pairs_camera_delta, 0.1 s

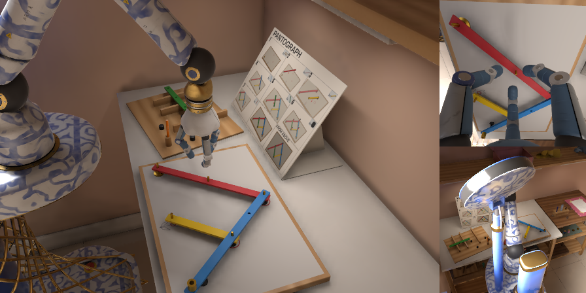R -46 21 944, 0 75 66, 98 12 -14, 37, tips 0 -26 146, 23 14 146, -23 13 147. Base. Camera 705, -2 -79 -61

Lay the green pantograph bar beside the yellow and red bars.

position x=-14 y=-33 z=+43 rotation rx=-0.2 ry=-3.7 rz=-3.4 grip=+1 thumb thumb_x=+0 thumb_y=+0 thumb_z=+0 index index_x=+0 index_y=+0 index_z=+0 middle middle_x=+0 middle_y=+0 middle_z=+0 | base forward=+0 left=+0 turn_left=+0.0
